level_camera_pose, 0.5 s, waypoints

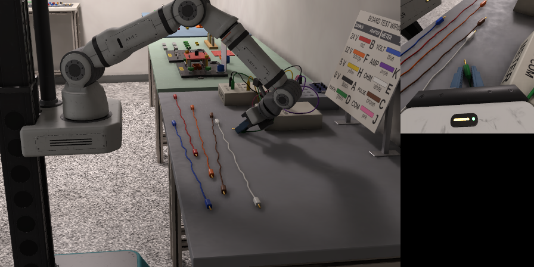R 131 574 1760, -54 64 54, 70 -1 72, 20. Base. Camera 590, 0 32 95, 100 1 0
R533643690446564554570499572020 B500500500

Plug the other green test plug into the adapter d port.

R533643690445565553569499572000
